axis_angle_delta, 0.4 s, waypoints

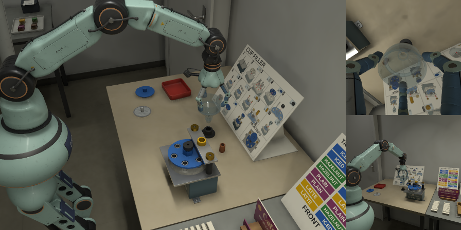R 632 -81 971, 0 0 -100, 87 50 0, 84, tips 0 -52 147, 43 24 146, -43 24 146. Base. Camera 213 -1031 1727, 22 75 -62, 96 -29 -2

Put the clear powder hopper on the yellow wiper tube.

position: -5.5 -10.4 10.5; rotation: -0.17 0.56 0.81 1.6; gripper: 6.9; thumb: 0.0 1.9 -0.3; index: -2.8 -1.5 -0.8; middle: 2.8 -1.6 -0.8
base: 0.0 0.0 0.0
